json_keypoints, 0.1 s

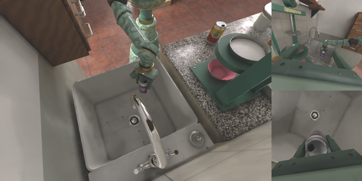R 584 -281 332, 10 -14 -99, -80 -59 0, 62. L 486 197 709, 46 -88 -11, -88 -45 -10, 110. Camera 905 -428 934, -44 14 -89, 38 93 -5
{"right": {"points": [571.5, -264.8, 450.3, 617.2, -256.8, 332.2, 550.8, -305.7, 332.0]}, "left": {"points": [429.9, 302.0, 722.0, 428.1, 167.1, 701.8, 543.2, 226.1, 715.2]}}

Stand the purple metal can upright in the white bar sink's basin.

{"right": {"points": [571.8, -264.7, 434.8, 617.2, -257.0, 316.7, 551.5, -305.4, 316.5]}, "left": {"points": [430.5, 302.1, 723.4, 428.7, 167.2, 703.2, 543.7, 226.2, 716.8]}}
